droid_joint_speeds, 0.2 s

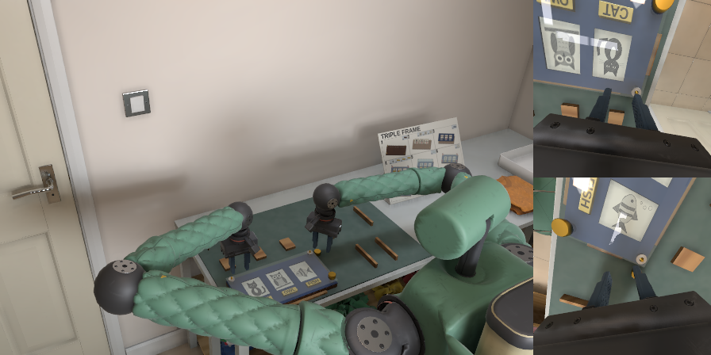R joints 83 35 -85 120 -94 94 140, 625 -25 80, 0 0 -100, 82 57 0, 38. L joints 111 57 -118 121 95 -76 -123, 656 275 81, -1 1 -100, 7 100 0, 38. Torso joints 495. Base. Camera -443 775 1188, 74 -40 -53, -47 -88 1

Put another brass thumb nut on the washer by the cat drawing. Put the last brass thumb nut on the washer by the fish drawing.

[-0.01, 0.03, 0.02, -0.23, -0.03, -0.04, 0.00, 0.65, -0.08, -0.35, 0.02, -0.53, 0.11, 0.06, -0.15, 0.66, -0.006, 0.000, 0.000, 0.00]
